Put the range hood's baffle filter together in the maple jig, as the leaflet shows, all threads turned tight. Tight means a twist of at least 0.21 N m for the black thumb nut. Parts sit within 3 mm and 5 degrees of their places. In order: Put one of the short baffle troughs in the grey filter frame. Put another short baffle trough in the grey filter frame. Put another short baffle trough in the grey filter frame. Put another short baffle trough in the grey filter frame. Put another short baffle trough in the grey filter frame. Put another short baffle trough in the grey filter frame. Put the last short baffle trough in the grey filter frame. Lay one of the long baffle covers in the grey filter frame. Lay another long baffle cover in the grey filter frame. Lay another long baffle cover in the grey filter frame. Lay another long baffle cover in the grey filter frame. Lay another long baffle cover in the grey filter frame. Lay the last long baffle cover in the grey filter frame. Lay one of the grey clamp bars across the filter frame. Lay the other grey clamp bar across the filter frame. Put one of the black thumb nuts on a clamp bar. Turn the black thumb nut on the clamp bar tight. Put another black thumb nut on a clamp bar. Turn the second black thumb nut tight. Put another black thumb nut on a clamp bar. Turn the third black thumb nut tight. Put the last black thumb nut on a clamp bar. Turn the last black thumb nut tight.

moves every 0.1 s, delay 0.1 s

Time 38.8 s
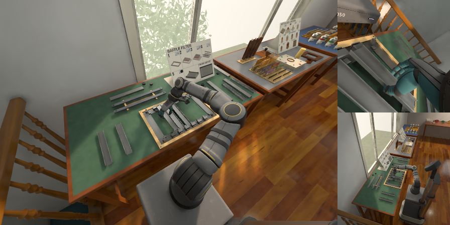C549 R497652374499600499414499449030t513517604i518559605m503560605e561593326

hold
hold
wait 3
R500503499501501499500
R500506499502502499500
R500510499
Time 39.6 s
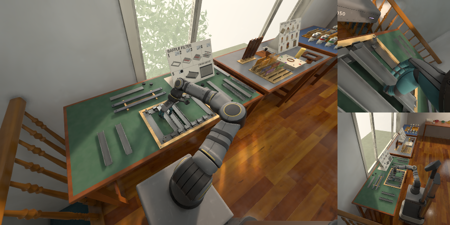C549 R497654374500600500414500449030t513517604i518559605m503560605e561593326

R500512499
R500512499
R500510500
R500508500
R500506500t501508499i499495500m500498500
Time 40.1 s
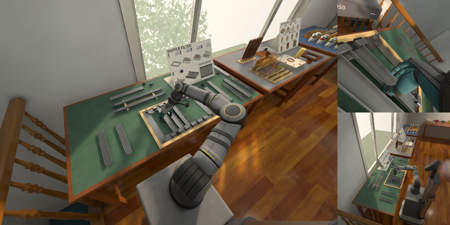C549 R498658373500600501413501450030t513517604i518559605m503560605e561594326

Rt500503500i500498500m500499500
Rt500499500i500501500m500501500
Rt500499500m500501500
Rt500499500i500501500m500502500
hold
Rt500499500
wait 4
